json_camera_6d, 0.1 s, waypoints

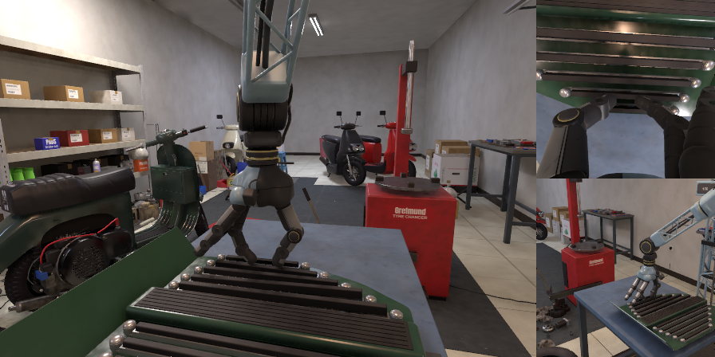R -7 147 619, 2 98 18, -96 -3 26, 31, tips 0 -28 176, 30 121 160, 0 26 177, -30 122 159. Camera 1142, -2 -98 -18
{"arm": {"position": [-0.007, 0.147, 0.619], "rotation": [-0.266, 0.182, -0.947, -0.964, -0.033, 0.264], "gripper": 0.031, "thumb": [0.000, -0.028, 0.176], "index": [0.030, 0.121, 0.160], "middle": [0.000, 0.026, 0.177], "ring": [-0.030, 0.122, 0.159]}}

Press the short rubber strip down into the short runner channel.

{"arm": {"position": [-0.007, 0.160, 0.620], "rotation": [-0.277, 0.178, -0.944, -0.961, -0.034, 0.275], "gripper": 0.032, "thumb": [0.000, -0.029, 0.176], "index": [0.030, 0.124, 0.157], "middle": [0.000, 0.026, 0.178], "ring": [-0.030, 0.125, 0.157]}}
